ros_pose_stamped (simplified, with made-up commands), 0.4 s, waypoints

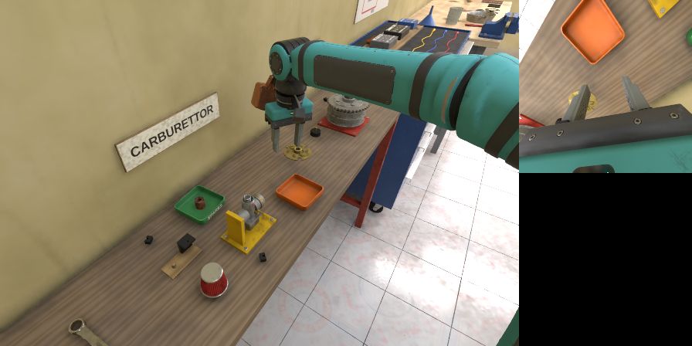R 676 188 123, 0 1 -100, -13 99 1, 54. Camera 72 421 563, 74 -19 -64, -26 -97 -1
pose: {position: {x: 0.6764, y: 0.1881, z: 0.1231}, orientation: {x: -0.065, y: 0.998, z: 0.003, w: 0.001}}
gripper: {position: 0.0541}

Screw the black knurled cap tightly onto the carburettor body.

pose: {position: {x: 0.7673, y: 0.1038, z: 0.1059}, orientation: {x: -0.338, y: 0.941, z: 0.001, w: 0.003}}
